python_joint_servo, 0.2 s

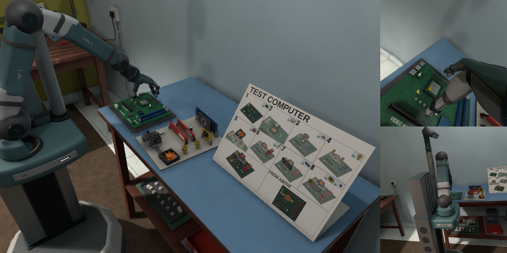R joints -95 18 116 10 7, -5 526 57, -7 -3 -100, 1 100 -3, 96, tips 16 -12 123, 21 103 125, 4 101 125. Torso joints 491. Base. Camera 1029 -18 735, -64 50 -59, 61 79 0
arm.servo_j([-1.658, 0.317, 2.030, 0.179, 0.125])
arm.gripper.move(0.096)
arm.move_thumb(0.016, -0.012, 0.123)
arm.move_index(0.021, 0.103, 0.125)
arm.move_middle(0.004, 0.101, 0.125)
torso.move(0.491)
base.move(0.000, 0.000, 0.000)

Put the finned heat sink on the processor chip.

arm.move_thumb(0.015, -0.013, 0.123)
arm.move_index(0.021, 0.106, 0.124)
arm.move_middle(0.004, 0.106, 0.125)
base.move(0.000, 0.000, 0.001)
